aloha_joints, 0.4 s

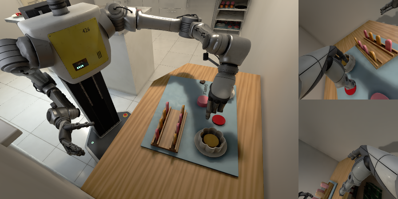R joints -49 0 -16 135 -42 2 130, 357 -225 906, 81 59 4, 59 -81 -6, 104, tips 9 -10 133, 25 112 135, 7 113 135, -11 113 131. L joints 61 53 -48 95 96 -68 -23, 684 171 948, -4 -3 -100, -32 95 -1, 44, tips 12 -9 134, 16 -93 135, 7 -47 80, -11 -44 71. Torso joints 679. Base. Camera 796 -245 1420, -52 46 -72, 73 67 -9
[1.071, 0.920, -0.831, 1.653, 1.668, -1.183, -0.399, 0.43, 0.012, -0.009, 0.134, 0.016, -0.093, 0.135, 0.007, -0.047, 0.080, -0.011, -0.044, 0.071, -0.861, -0.003, -0.282, 2.358, -0.737, 0.028, 2.266, 1.00, 0.009, -0.010, 0.133, 0.025, 0.112, 0.135, 0.007, 0.113, 0.135, -0.011, 0.113, 0.131, 0.679, 0.000, 0.000, 0.000]

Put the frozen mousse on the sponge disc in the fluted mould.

[0.814, 1.188, -0.755, 2.040, 1.473, -0.949, -0.583, 0.43, 0.012, -0.010, 0.134, 0.016, -0.093, 0.135, 0.007, -0.047, 0.080, -0.011, -0.044, 0.071, -0.860, -0.005, -0.282, 2.357, -0.738, 0.026, 2.265, 1.00, 0.009, -0.010, 0.133, 0.025, 0.112, 0.135, 0.007, 0.113, 0.135, -0.011, 0.113, 0.131, 0.679, 0.000, 0.000, 0.000]
